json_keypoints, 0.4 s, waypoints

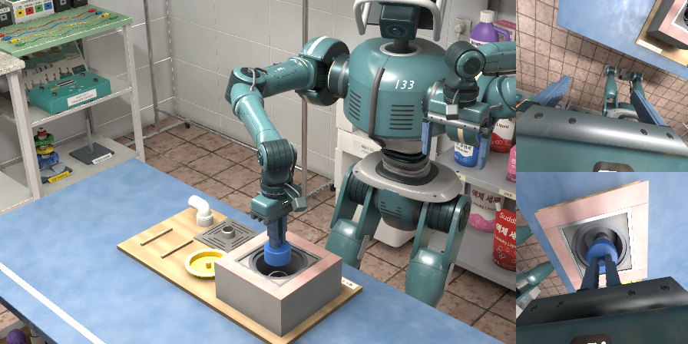R 552 -7 164, 0 0 -100, 99 -13 0, 12. L 314 274 352, 0 0 -100, 0 -100 0, 110. Base. Camera 1670 795 1090, -70 -53 -48, -59 80 -2
{"right": {"points": [552.4, -6.6, 284.4, 535.8, -4.5, 164.4, 567.8, -8.7, 164.3]}, "left": {"points": [313.6, 274.1, 471.5, 313.6, 209.1, 351.5, 313.6, 339.1, 351.5]}, "base": [0.0, 0.0, 0.000]}

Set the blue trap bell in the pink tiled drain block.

{"right": {"points": [549.6, -6.9, 257.2, 539.6, -6.5, 137.2, 559.4, -9.2, 137.2]}, "left": {"points": [313.6, 274.2, 471.5, 313.6, 209.2, 351.5, 313.7, 339.2, 351.5]}}
